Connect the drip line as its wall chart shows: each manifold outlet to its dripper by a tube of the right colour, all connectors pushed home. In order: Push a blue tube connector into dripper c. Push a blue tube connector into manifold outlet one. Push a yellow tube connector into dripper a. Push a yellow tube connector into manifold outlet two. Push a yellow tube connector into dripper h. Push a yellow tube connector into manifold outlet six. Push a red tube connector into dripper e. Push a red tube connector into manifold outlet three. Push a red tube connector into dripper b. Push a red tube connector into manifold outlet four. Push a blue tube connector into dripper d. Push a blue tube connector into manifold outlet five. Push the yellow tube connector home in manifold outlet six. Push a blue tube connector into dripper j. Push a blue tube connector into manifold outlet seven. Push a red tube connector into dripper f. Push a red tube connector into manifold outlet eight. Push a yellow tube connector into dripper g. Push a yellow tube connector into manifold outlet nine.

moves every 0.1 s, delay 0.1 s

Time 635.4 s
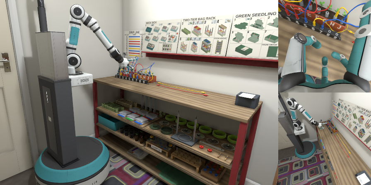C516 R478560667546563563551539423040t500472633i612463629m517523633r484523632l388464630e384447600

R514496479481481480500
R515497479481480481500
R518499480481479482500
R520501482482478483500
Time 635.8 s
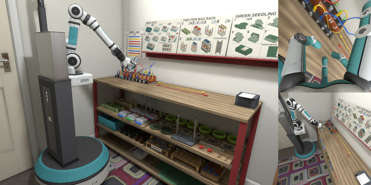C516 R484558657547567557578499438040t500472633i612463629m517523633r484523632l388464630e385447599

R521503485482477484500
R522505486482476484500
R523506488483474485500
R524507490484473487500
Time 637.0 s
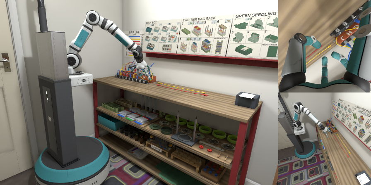C516 R512567648523583552558446561040t500472633i612463629m517523633r484523632l388464630e416458602

R521512501490469493500
R520513502490469494500
R520513502490468494500
R519513502490468495500
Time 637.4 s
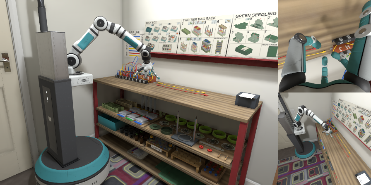C516 R522573648506590543511456589040t500472633i612463629m517523633r484523632l388464630e432471605

R518513503490468496500
R517514503490468496500
R516515503490468497500
R513514503489469499500
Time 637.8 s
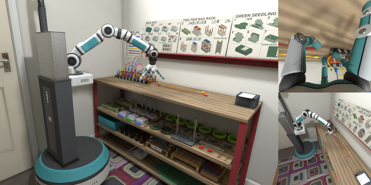C516 R529578649493596529463471588040t500472633i612463629m517523633r484523632l388464630e443484611

R510514503489471500500
R508512502491474500500
R505509501493481500500
R502506500495489500500
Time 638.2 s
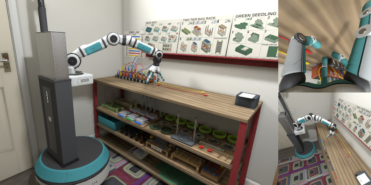C516 R533584650484598509430483569040t500472633i612463629m517523633r484523632l388464630e449496617

R501503499498495500500
hold
hold
hold
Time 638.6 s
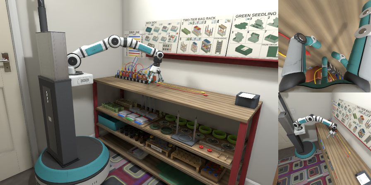C516 R533585650484599505425485564040t500472633i612463629m517523633r484523632l388464630e450498618

hold
R500505500
R500510499
R500516499
R500519498
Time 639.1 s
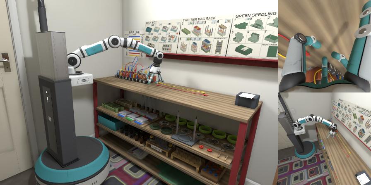C516 R533587650484599505425485564040t500472633i612463629m517523633r484523632l388464630e450499618

R496519495
R492515492
R488508488
R484503485
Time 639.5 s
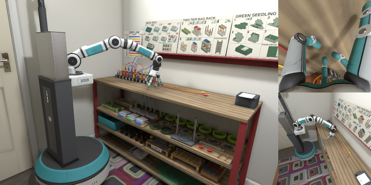C516 R530594648484599505425484564040t500472633i612463629m517523633r484523632l388464630e449497617

R482501484
R481501484
R481501484
R481501483
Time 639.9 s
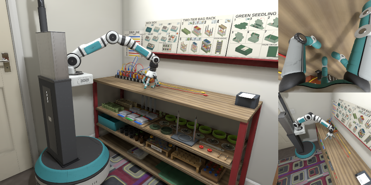C516 R522595641484599505425485564040t500472633i612463629m517523633r484523632l388464630e445487614

R481501483l498499498
R481501483
R481500484
R482500484l500500499
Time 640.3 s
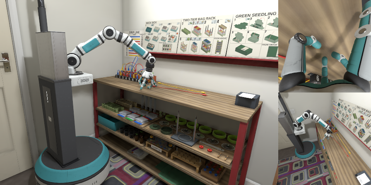C516 R514595635484599505425485564040t500472633i612463629m517523633r484523632l387464629e440479610

R484497486
R488493489l499499499
R497484498499498499500
R506474508499495496500
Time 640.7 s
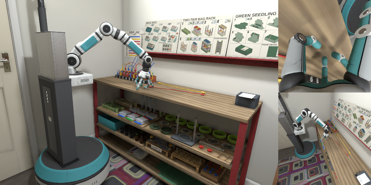C516 R507592630484599505425485564040t500472633i612463629m517523633r484523632l389464631e435474609

R516467520499491493500l499500499
R523464528499488490500
R528467533498487490500
R528473533498488492500
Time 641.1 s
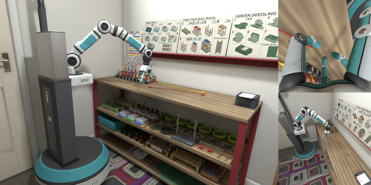C516 R516577640496600501415496553040t500472633i612463629m517523633r484523632l387463629e431471613

R522483527498490495500
R515491517498493497500
R508497508
hold
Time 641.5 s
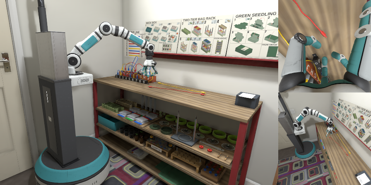C516 R524570650503600497409504541040t500472633i612463629m517523633r484523632l387463629e434475618

hold
hold
R503507497501496500500
R507515495501492501500
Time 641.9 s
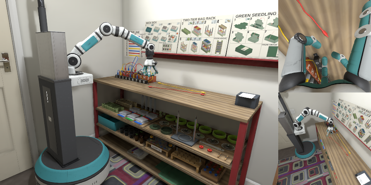C516 R525571650503600498409504540040t500472633i612463629m517523633r484523632l387463629e434475617

R513526492501487501500
R517534491501482501500
R517538490501480502500
R516537491501482501500
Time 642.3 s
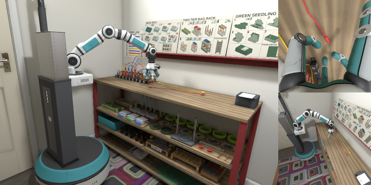C516 R530583647501600499402501519040t500472633i612463629m517523633r484523632l387463629e442485617

R511532493501488500500
R506526496501493500500
R503519498
R501514499
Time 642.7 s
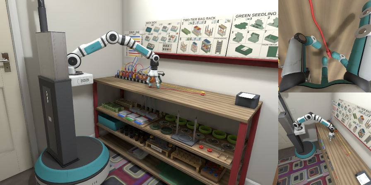C516 R534596645500600500400500503040t500472633i612463629m517523633r484523632l387463629e447492617

R500508499
R500505499t500502500m499499500r501499500
Rt500505500m497496500r503496500
hold
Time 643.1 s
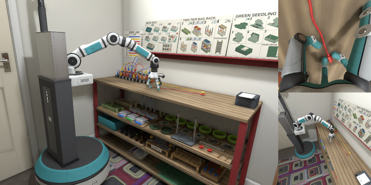C516 R534598645500600501400500503039t500473632i612463629m516522632r484522632l387463629e447493617

Rt500504500m497496500r503496500
Rt500504500m500501500r503496500
Rt500504500r503496500
Rt500501499m498499499r502499499
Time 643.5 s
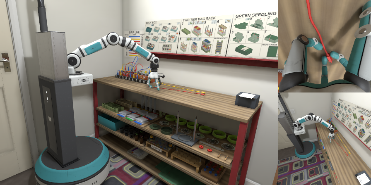C516 R534598645500600501400500503029t500479632i612463629m515519632r486518633l387463629e447493617

Rt500505496i496501504m494493496r504495496l504501503
Rt500510491i494502505m491489492r507491492l506502505
Rt500511492i494502505m491489492r508490492l506502505
Rt500507496i494502505m491493494r508494494l506502505
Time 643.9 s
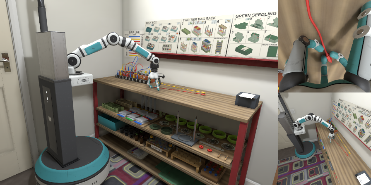C516 R535598645500600500400500503017t500486626i610464632m514513629r487512629l391464632e447493617

Rt500502501i494502505m492495497r507497498l506502505
Rt500500503i494502505m492497498r506500500l506502505
R499502499t500490508i504499496m499503503r499506505l494498495
Rt500489508m498504503r499508506l495498495
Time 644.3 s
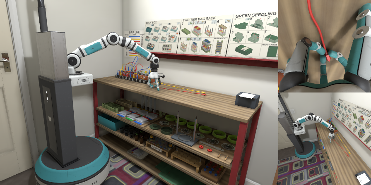C516 R535598645501600500400501503013t500489627i608465633m514511631r488508629l393465634e447493617

R500501499500500500500t500489507i506498495r499508505l495498495
Rt500493504i503499497m497504502r500508504l497499497
Ri501500499m496503501r502506502l498500499
R500502499t500497502i499500501m495503500r504505501
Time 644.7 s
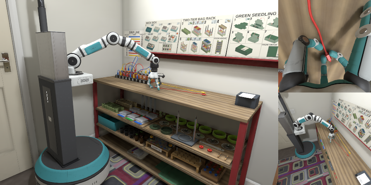C516 R535598645501600500400501503026t500479634i613463628m513515634r486515634l387463629e447492617

Rt500499502
Rt500500501m495501499r504503500
Rr505502500
Rt500501500m494500498r505501499
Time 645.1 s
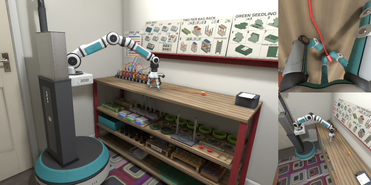C516 R535597645501600500400501503027t500478635i613463629m513517634r487518634l388464630e447492617

Rr505500499
Rt500502500m494499498r506499499
Rt500502499m494499497
Rm493499497r507498498
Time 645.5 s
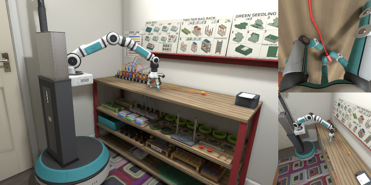C516 R535597645501600500400501503026t500480634i613463629m513517634r487518634l388464630e447492617

hold
Rt500502499m493498497
Rt500502498m492498496r507498497
Rt500502498
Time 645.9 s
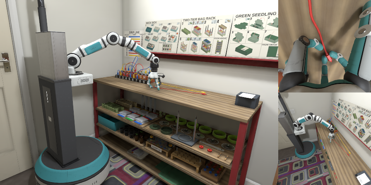C516 R535598645501600500400501503025t500481634i613463629m513516634r487517634l388464630e447492617

Rr508497497
Rm492497496
Rm491497496r508497497
hold
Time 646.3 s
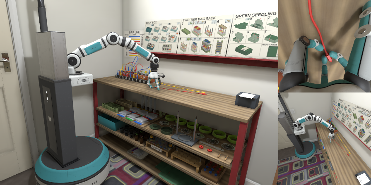C516 R534598645500600500400500503023t500482632i613463629m513516633r488516633l388464630e447492617

Rr508498496
R501502498500500501500m490498495
R500501498500500503500r509498496
R499500498500500506500r509498496
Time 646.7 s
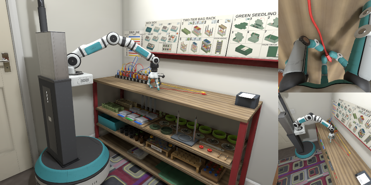C516 R534598645499600500400499503022t500482632i613463629m512515633r488515633l388464630e448494617

R495499497500500509500m490498495
R492497496500500511500
R488494494500500511500r510498496
R484492493500500510500m489497495
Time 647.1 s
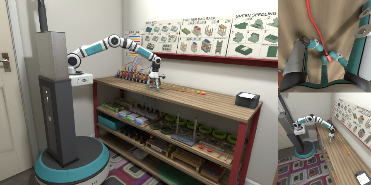C516 R531596644486599500401486503022t500482632i613463629m512515633r488515633l388464630e450498617

R481489493500500507500
R480486493500500505500
R480484493500500504500
R480484493500500504500m488498494r511498495
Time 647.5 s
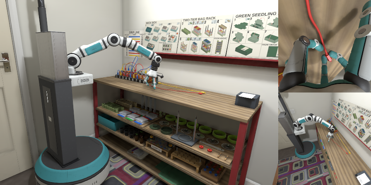C516 R523591642476597501403476503022t500482632i613463629m512515633r488515633l388464630e447491615

R481485493500500503500
R482486493500500503500t500500501
R486489494500500503500
R491493495
